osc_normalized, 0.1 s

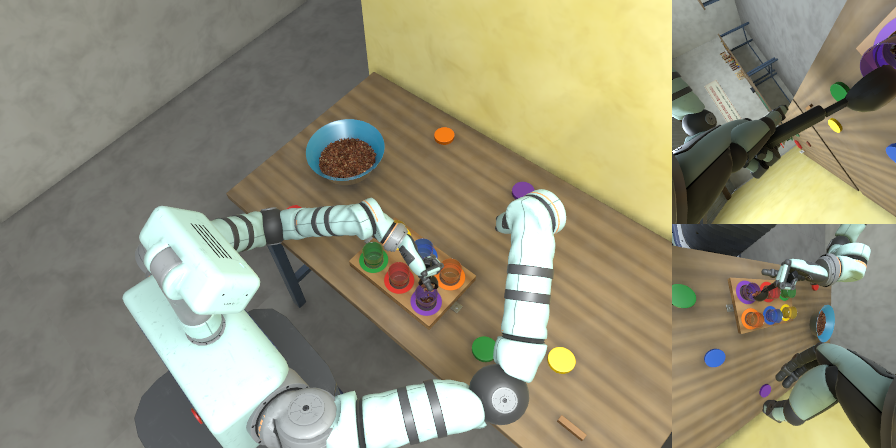R 617 -215 328, 61 -20 -77, -23 88 -41, 26, tips 13 20 104, 17 59 105, 4 59 105. L 504 -121 217, 79 -51 -34, 57 81 10, 0, tips 55 -81 67, 19 -34 51, 4 -36 46. Base. Camera 58 -500 1292, 26 49 -83, 76 -63 -13

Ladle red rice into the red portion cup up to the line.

[0.000, 0.000, 0.000, 0.000, 0.000, 0.000, 0.36, 0.000, 0.000, 0.000, 0.000, 0.000, 0.000, 0.000, 0.000, 0.000, -0.058, -0.039, -0.007, 0.074, -0.100, -0.003, 1.00, 0.000, 0.000, 0.000, 0.000, 0.000, 0.000, 0.000, 0.000, 0.000, 0.000, 0.000, 0.000]
